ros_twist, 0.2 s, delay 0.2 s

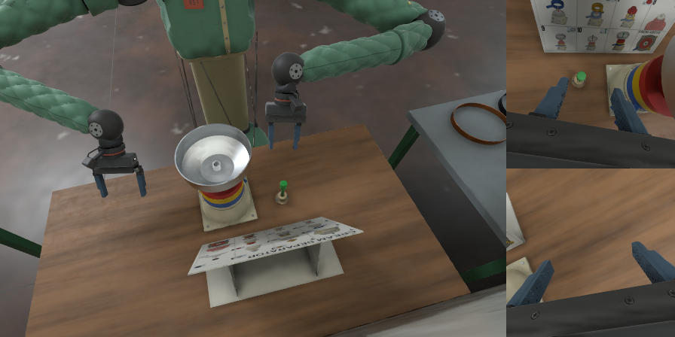R 678 -347 184, 53 -9 -84, -18 -98 0, 110. L 658 149 261, 53 -15 -84, -20 -98 5, 60. Camera 1131 0 895, -54 6 -84, 18 98 -4

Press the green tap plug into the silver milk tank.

right_twist: {linear: {x: 0.002, y: 0.001, z: -0.001}, angular: {x: 0.00, y: 0.00, z: 0.00}}
right_gripper: {position: 0.110}
left_twist: {linear: {x: 0.026, y: -0.004, z: -0.190}, angular: {x: 0.10, y: -0.04, z: 0.11}}
left_gripper: {position: 0.060}
